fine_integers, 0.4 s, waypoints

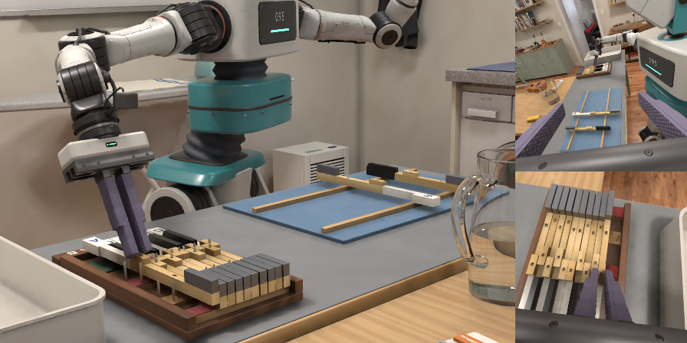R 307 -829 72, 45 -18 -88, -38 -93 0, 11. L 382 221 466, -12 -92 -38, -97 18 -13, 128. Base. Camera 970 -1731 423, -45 87 -22, 89 45 -3
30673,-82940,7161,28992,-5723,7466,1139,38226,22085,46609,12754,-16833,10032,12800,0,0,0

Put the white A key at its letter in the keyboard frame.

30667,-83025,6334,28973,-5734,7461,0,38216,22090,46611,12754,-16833,10033,12800,-19,-5,-2
